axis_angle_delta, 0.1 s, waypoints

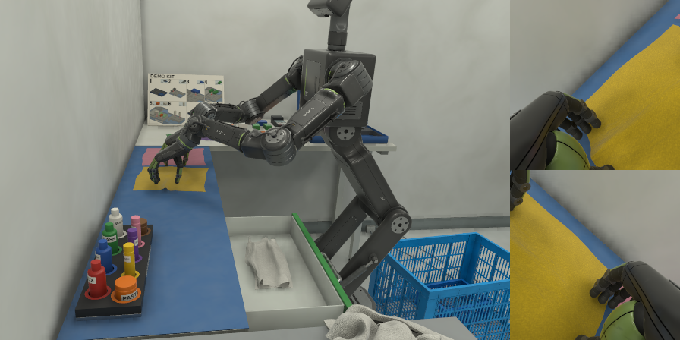R 579 -110 828, 5 1 -100, 99 9 5, 50, tips 15 14 125, 21 79 126, 4 79 126, -13 79 122, -28 80 110. L 604 85 832, 4 0 -100, -98 17 -4, 49, tips 15 -14 125, 21 -78 126, 4 -80 125, -12 -77 122, -28 -79 110. Base. Camera 558 1432 1321, -18 -93 -32, -98 17 5

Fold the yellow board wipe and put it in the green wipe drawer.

right position: 0.0 0.0 -0.6; gripper: 5.1; thumb: 0.0 -0.1 0.0; index: 0.0 0.0 0.0; middle: 0.0 0.1 0.0; ring: 0.0 0.2 0.0; little: 0.1 0.3 0.0
left position: 0.2 -0.1 -0.7; rotation: -0.72 0.70 0.02 0.3; gripper: 5.1; thumb: 0.0 0.1 0.0; index: 0.0 -0.1 -0.1; middle: 0.0 -0.1 0.0; ring: -0.1 -0.3 0.0; little: 0.1 -0.3 -0.1
base: 0.0 0.0 0.0
